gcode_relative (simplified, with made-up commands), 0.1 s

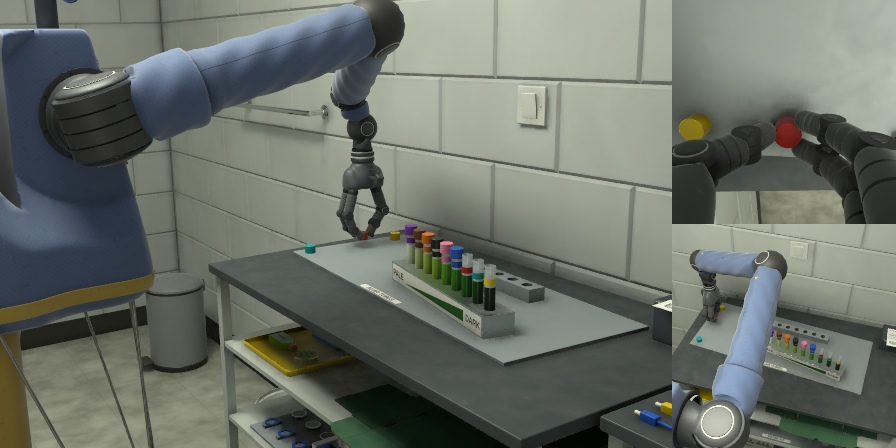R 827 137 49, 0 0 -100, -100 10 0, 15, tips 0 -19 176, 15 19 177, -15 19 178. Camera -297 -1522 523, 52 83 -22, 84 -54 -3

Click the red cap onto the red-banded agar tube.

G91 G1 X-3.2 Y-11.5 Z11.1 A0.0 B0.0 C0.0 S0.1
M100 (thumb) 0.0 0.2 -1.5
M100 (index) 0.0 -1.6 -1.3
M100 (middle) 0.0 -2.3 -1.1
